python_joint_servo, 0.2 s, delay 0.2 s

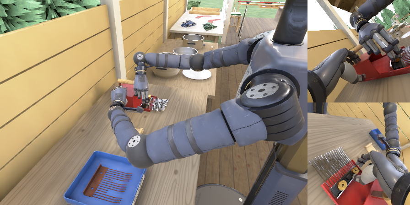R joints 58 21 -50 59 90 -97 -90, 561 -124 50, -1 2 -100, -50 87 3, 33, tips 15 23 125, 23 71 126, 6 71 126, -10 40 66, -21 39 59. L joints 57 19 -78 62 -8 19 67, 656 -69 67, 35 -63 -69, -33 61 -72, 48, tips 15 -15 124, 21 -78 125, 4 -79 125, -13 -79 122, -28 -81 110. Torso joints 737. Base. Camera 157 630 628, 35 -74 -57, -91 -42 0
right.servo_j([1.021, 0.367, -0.868, 1.021, 1.564, -1.700, -1.579])
right.gripper.move(0.033)
right.move_thumb(0.015, 0.023, 0.125)
right.move_index(0.023, 0.071, 0.126)
right.move_middle(0.006, 0.071, 0.126)
right.move_ring(-0.010, 0.040, 0.066)
right.move_little(-0.021, 0.039, 0.059)
left.servo_j([1.002, 0.336, -1.368, 1.087, -0.139, 0.334, 1.165])
left.gripper.move(0.048)
left.move_thumb(0.015, -0.015, 0.124)
left.move_index(0.021, -0.078, 0.125)
left.move_middle(0.004, -0.079, 0.125)
left.move_ring(-0.013, -0.079, 0.122)
left.move_little(-0.028, -0.081, 0.110)
torso.move(0.737)
base.move(0.000, 0.000, 0.000)

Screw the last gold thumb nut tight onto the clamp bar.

right.servo_j([1.029, 0.357, -0.872, 0.992, 1.561, -1.708, -1.607])
right.gripper.move(0.028)
right.move_thumb(0.015, 0.027, 0.125)
right.move_index(0.023, 0.066, 0.126)
right.move_middle(0.006, 0.067, 0.126)
left.servo_j([1.011, 0.322, -1.403, 1.051, -0.142, 0.334, 1.188])
left.gripper.move(0.033)
left.move_index(0.021, -0.077, 0.126)
left.move_middle(0.005, -0.058, 0.121)
